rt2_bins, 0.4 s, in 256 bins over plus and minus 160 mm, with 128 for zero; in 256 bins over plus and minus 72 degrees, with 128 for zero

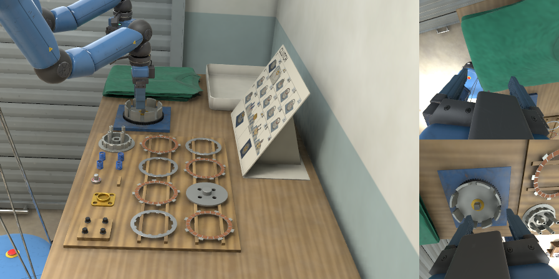R 515 13 87, 1 0 -100, -23 -97 0, 76. L 553 352 137, 0 0 -100, 72 -70 0, 94. Base. Camera 43 -1519 777, 38 80 -46, 91 -40 7

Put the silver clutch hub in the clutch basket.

0 90 84 137 128 128 155 49 128 128 128 128 128 128 0 128 128 128
